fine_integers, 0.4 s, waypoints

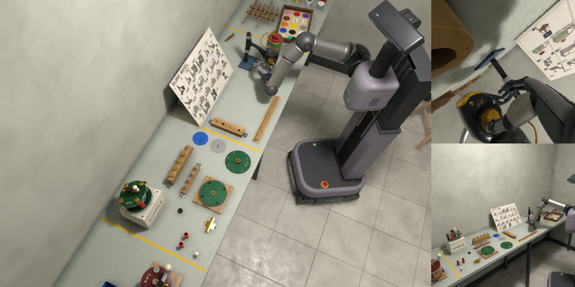R 456 -327 104, -50 -86 0, 86 -50 -9, 53, tips 8 -1 104, 20 65 105, 6 66 105, -8 34 55. Base. Camera 829 961 1515, -4 -50 -87, -100 8 0
45555,-32672,10365,15635,9929,-16484,5345,816,-65,10381,1985,6519,10493,561,6563,10482,-825,3395,5529,0,0,0

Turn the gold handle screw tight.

46917,-33614,11291,15603,9955,-16442,3747,1736,1659,10416,1982,6528,10491,554,6491,10477,-823,3395,5539,5,-4,-1
